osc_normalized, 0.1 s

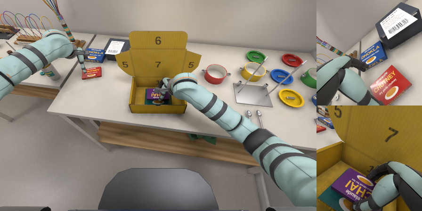R 499 -7 54, 0 37 -93, 100 -1 -1, 55, tips 13 4 105, 18 72 106, 4 72 105. L 658 364 79, 0 0 -100, -97 -24 0, 81, tips 12 13 102, 18 -91 103, 4 -92 104. Base. Head 0 52. Camera 124 1 552, 53 0 -85, 0 -100 0

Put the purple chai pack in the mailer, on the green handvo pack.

[0.000, -0.003, -0.031, 0.000, 0.000, 0.000, 0.00, 0.000, 0.000, 0.000, 0.000, 0.000, 0.000, 0.000, 0.000, 0.000, 0.000, 0.000, 0.000, 0.000, 0.000, 0.000, -1.00, 0.000, 0.000, 0.000, 0.000, 0.000, 0.000, 0.000, 0.000, 0.000, 0.000, 0.000, 0.000, 0.000, 0.000]
